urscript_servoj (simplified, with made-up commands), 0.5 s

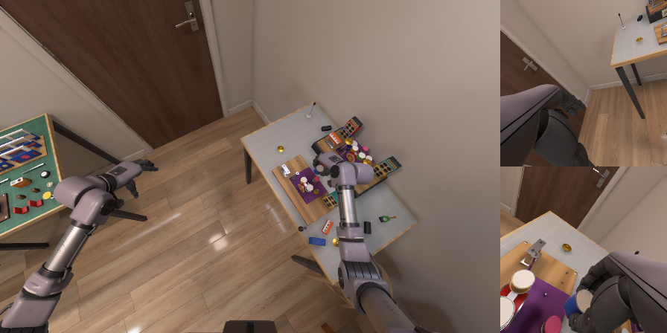R joints 8 13 88 28 -62 -27, 517 -312 904, 0 0 -100, 92 40 0, 27, tips 15 24 124, 22 67 126, 5 66 125, -12 43 56, -28 40 51. L joints -15 50 120 47 -58 1, 420 392 1031, 0 0 -100, -93 37 0, 96, tips 15 12 123, 26 -105 124, 5 -106 125, -16 -106 122, -40 -102 103. Torso joints 780. Base. Head 0 69. Camera 216 0 1707, 36 0 -93, 0 -100 0
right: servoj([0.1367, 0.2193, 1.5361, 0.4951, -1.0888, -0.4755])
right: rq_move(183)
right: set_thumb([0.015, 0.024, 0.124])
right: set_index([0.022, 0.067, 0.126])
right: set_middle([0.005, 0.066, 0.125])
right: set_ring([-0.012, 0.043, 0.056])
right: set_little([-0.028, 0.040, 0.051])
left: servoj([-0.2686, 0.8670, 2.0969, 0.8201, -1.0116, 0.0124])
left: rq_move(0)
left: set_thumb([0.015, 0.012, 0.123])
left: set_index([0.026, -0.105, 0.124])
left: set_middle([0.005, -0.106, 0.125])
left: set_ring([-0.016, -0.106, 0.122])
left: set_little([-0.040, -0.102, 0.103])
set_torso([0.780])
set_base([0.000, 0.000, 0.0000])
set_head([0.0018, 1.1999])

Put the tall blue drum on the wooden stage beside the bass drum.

right: servoj([0.1555, 0.1098, 1.4203, 0.4778, -1.0353, -0.6399])
right: rq_move(221)
right: set_thumb([0.016, 0.038, 0.121])
right: set_index([0.022, 0.061, 0.124])
right: set_middle([0.005, 0.058, 0.122])
left: servoj([-0.2686, 0.8675, 2.0964, 0.8223, -1.0103, 0.0123])
